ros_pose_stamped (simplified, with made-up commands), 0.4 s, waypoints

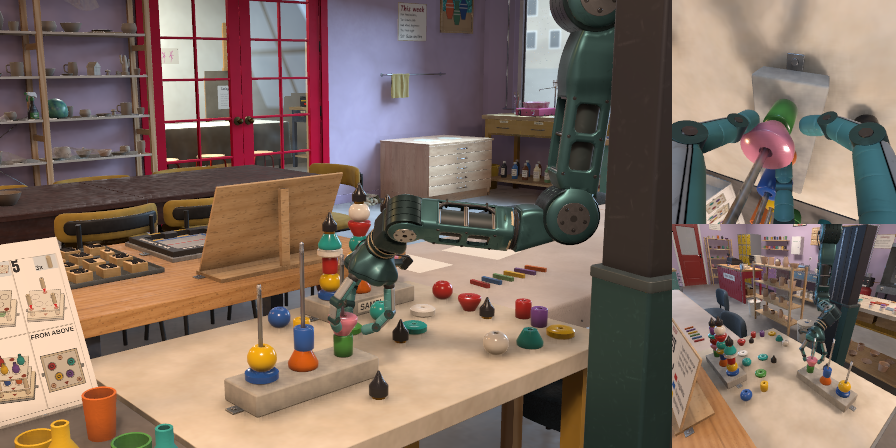R 331 293 103, 22 24 -95, -96 23 -16, 50, tips 0 -36 152, 22 13 149, -33 19 152. Base. Camera -886 930 549, 88 -44 -19, -45 -89 -1
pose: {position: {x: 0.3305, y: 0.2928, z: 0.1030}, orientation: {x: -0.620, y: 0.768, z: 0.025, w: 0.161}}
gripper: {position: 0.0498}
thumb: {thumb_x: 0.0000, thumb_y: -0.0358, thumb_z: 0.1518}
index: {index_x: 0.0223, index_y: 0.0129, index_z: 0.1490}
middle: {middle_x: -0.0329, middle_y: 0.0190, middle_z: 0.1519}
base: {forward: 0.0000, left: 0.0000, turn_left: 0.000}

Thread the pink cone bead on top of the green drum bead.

pose: {position: {x: 0.3196, y: 0.2676, z: 0.1193}, orientation: {x: -0.582, y: 0.799, z: 0.018, w: 0.153}}
gripper: {position: 0.0554}
thumb: {thumb_x: 0.0000, thumb_y: -0.0394, thumb_z: 0.1520}
index: {index_x: 0.0254, index_y: 0.0149, index_z: 0.1490}
middle: {middle_x: -0.0354, middle_y: 0.0209, middle_z: 0.1524}
